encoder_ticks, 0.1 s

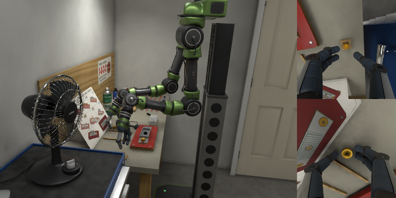R joints -25 10 79 17 -51 154, 533 14 18, 0 0 -100, -71 -71 0, 40, tips 0 -29 146, 12 28 146, -12 28 146. L joints 17 -12 114 -34 -79 -123, 387 375 85, 0 0 -100, 28 96 0, 34, tips 0 26 145, 12 -25 147, -12 -26 146. Torso joints 750. Base. Camera 139 1495 700, 10 -95 -30, -99 -12 4
1769,2157,2946,2240,1462,3795,40,0,-29,146,12,28,146,-12,28,146,2237,1906,3345,1666,1146,650,34,0,26,145,12,-25,147,-12,-26,146,750,0,0,2048

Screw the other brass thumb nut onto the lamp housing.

1769,2157,2946,2240,1462,3795,40,0,-29,146,12,28,146,-12,28,146,2237,1906,3345,1666,1146,650,34,0,26,145,12,-25,146,-12,-26,146,750,0,0,2048
